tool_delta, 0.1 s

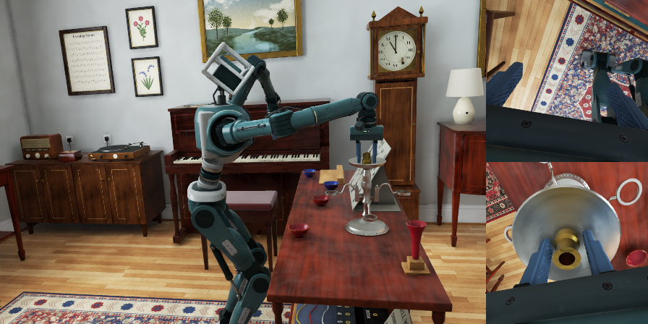R 423 328 1444, 0 100 0, -95 0 33, 41. L 150 348 2267, 0 100 -1, -1 -1 -100, 110. Base. Camera 592, -1 21 98, 100 6 0

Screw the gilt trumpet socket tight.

R500500500500500442500 L500500500 B500500500
